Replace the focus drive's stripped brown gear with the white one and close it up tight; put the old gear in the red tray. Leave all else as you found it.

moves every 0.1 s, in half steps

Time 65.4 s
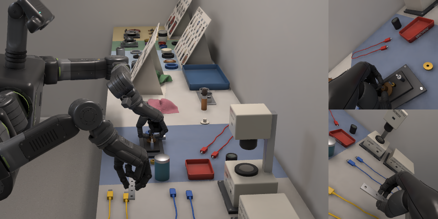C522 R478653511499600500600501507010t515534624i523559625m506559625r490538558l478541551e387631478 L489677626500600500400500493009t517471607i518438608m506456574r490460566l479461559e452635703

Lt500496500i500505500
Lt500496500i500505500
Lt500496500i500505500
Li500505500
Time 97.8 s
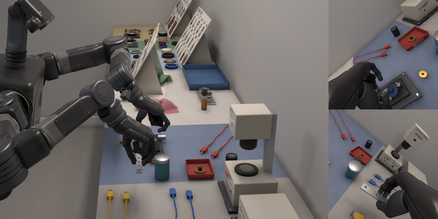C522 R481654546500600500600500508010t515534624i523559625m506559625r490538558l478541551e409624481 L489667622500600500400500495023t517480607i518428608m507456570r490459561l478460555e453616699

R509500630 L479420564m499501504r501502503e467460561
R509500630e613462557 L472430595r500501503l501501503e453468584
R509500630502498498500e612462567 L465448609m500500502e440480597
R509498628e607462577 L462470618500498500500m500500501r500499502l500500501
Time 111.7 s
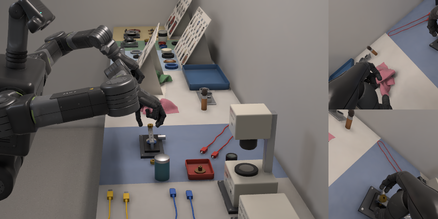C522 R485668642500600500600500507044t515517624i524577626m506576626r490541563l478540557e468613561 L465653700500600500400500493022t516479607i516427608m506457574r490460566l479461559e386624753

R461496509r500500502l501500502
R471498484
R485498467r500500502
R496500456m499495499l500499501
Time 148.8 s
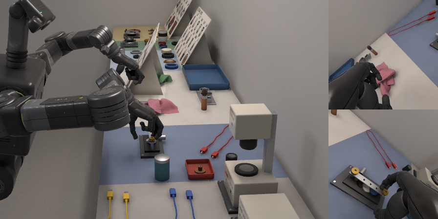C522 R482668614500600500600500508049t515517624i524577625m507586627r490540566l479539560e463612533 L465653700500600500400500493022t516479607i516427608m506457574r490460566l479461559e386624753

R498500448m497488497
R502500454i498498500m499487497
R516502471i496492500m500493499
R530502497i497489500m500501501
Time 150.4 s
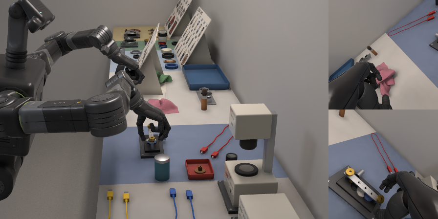C522 R489669613500600500598500521044t515517624i524576625m506576625r490540566l479539560e461614529 L465653700500600500400500493022t516479607i516427608m506457574r490460566l479461559e386624753

R500498498502498498500
hold
hold
Rt500503500i500497500m500497500
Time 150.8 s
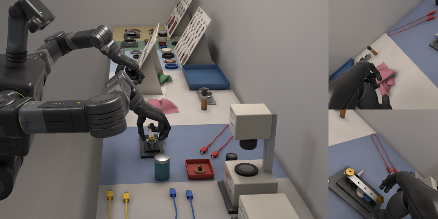C522 R489669613501600500598499521044t515517624i524576625m506576625r490540566l479539560e461615528 L465653700500600500400500493022t516479607i516427608m506457574r490460566l479461559e386624753

Rt500505500i500495500m500495500
Ri500495500
Rt500504500i500495500m500495500
Rt500504500i500495500m500495500
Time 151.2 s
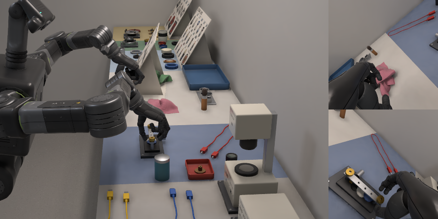C522 R489669613501600500598499521032t515522624i524570625m506570625r490540566l479539560e461615528 L465653700500600500400500493022t516479607i516427608m506457574r490460566l479461559e386624753

Ri500495500m500495500
Rt500504500i500495500m500495500
Rt500504500i500495500m501495500
Rt500504500i500495500m501495500
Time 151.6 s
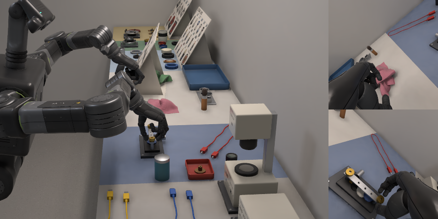C522 R489669613501600500598499521021t515527624i524563625m506563625r490540566l479539560e461615528 L465653700500600500400500493022t516479607i516427608m506457574r490460566l479461559e386624753

Rt500504500i500495500m500495500
Rt500504500i500495500m500495500
Rt500505500i500495500m500495500
Rt500499500i500495500m500495500
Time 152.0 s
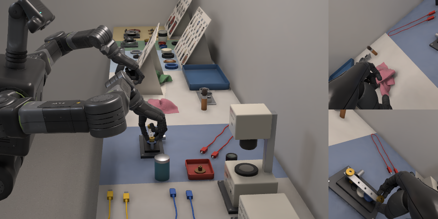C522 R489669613501600500598499521014t515530625i524558626m507558626r490540566l479539560e461615528 L465653700500600500400500493022t516479607i516427608m506457574r490460566l479461559e386624753

Ri500494500m500500499
Rt500508498i499497499m499496498
Rt501521494i498494497m499492496r500500498l500500498
Rt502524492i498492496m499490496r500500497l501500497
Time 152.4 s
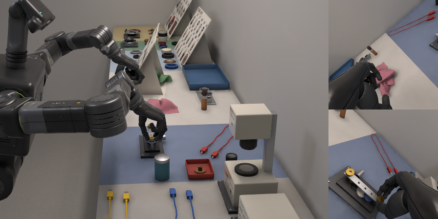C522 R489669614501600500598499521011t515531624i524556626m506557625r490540565l479539559e461615528 L465653700500600500400500493022t516479607i516427608m506457574r490460566l479461559e386624753

Rt502522493
Ri498490496r500500497l501501497
Rm500490495r500500497
R500498498500504500500l500500498
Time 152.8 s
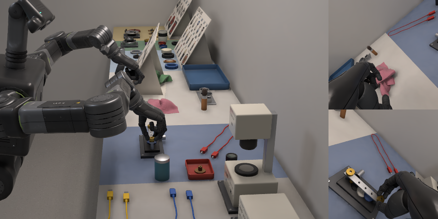C522 R489669614501600500598499521010t515531624i524556625m506557625r490540561l479540555e461615528 L465653700500600500400500493022t516479607i516427608m506457574r490460566l479461559e386624753

R500498498500514502500t502523492i497490496m500489495r500500497l500500498
R498498498500526502500t503526490i497489495m499488494l500500498
R498498496500536500500t502521493i498491497m499490496r500501497l500501498
R498498496500538500500l500501498
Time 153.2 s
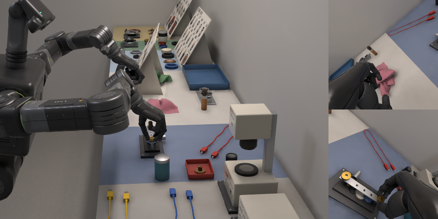C522 R489669614500600500600500505010t513532624i524556625m505558626r490541558l479540553e462614532 L465653700500600500400500493022t516479607i516427608m506457574r490460566l479461559e386624753

R500498496500538500500t504523491i497490496m500488494e509484537
R500498498500538500500t505525491m500487494r500501499l500501499
R498498498500538500500i497489495m500487493l500501499
R498498498500538500500t507528489i497487494m499486493
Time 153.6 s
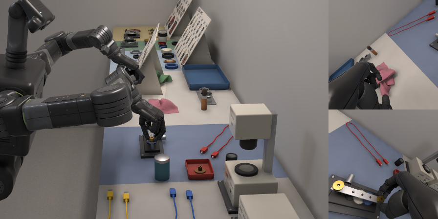C522 R489669613500600500598500480009t511532624i524555625m506557626r490542557l478541551e464612538 L465653700500600500400500493022t516479607i516427608m506457574r490460566l479461559e386624753

R498498496500538500500t509528488r499501499
R498498496498536500500e507492534
R500498496500530500500t510528489e503484530
R500498496500522500500
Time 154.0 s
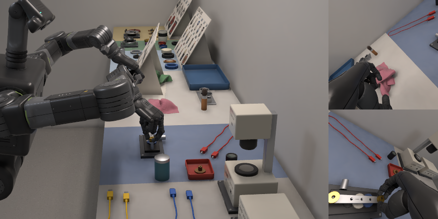C522 R489669613500600500592500460008t511533624i524556625m504557625r490542556l478542551e465610544 L465653700500600500400500493022t516479607i516427608m506457574r490460566l479461559e386624753

R500498496500516500500e499484516
R500498496500512500500
R498498498500498500500e500500500
Re501510494
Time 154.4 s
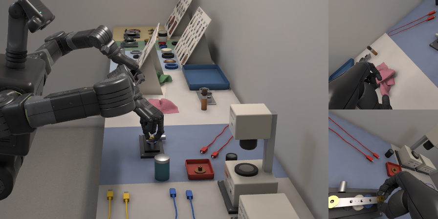C522 R489669613500600500590500457008t511533624i524556625m504557625r490542556l478542551e465609546 L465653700500600500400500493022t516479607i516427608m506457574r490460566l479461559e386624753

hold
Rt511527489i497485494m501486493
hold
Rt508520493i498489496m500490495
R500498498500502500500t501506499i499497499m499497499
R500498498500504500500t498500500i499501500m499500500
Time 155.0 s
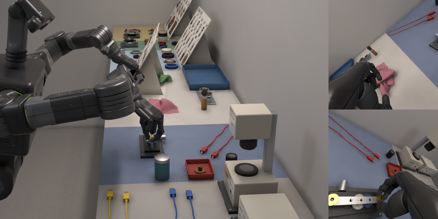C522 R489669613500600500591500458009t513532624i525556625m505557625r490542556l478542551e465610545 L465653700500600500400500493022t516479607i516427608m506457574r490460566l479461559e386624753

Rt499499500i499502500m500501500
R498498498502504500500t500499500i499502500m500502500
Rt501499499i500502499m499503499
R498496498t501495499i500507499m500508499r500499502l500499501
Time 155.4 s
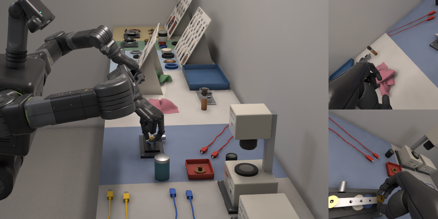C522 R489669613500600501590500456015t511530624i524559625m504559625r490542556l478542551e465610546 L465653700500600500400500493022t516479607i516427608m506457574r490460566l479461559e386624753

R498482498t503489500i500514500m501513500r500500504l500499504e494476503
R497468492t502486500i500518500m501516500r500499503l500499503e486452499
R496452476t502489500i500514500m501513500r500499506l501499505
R492446451500496500500t501494500m501508500
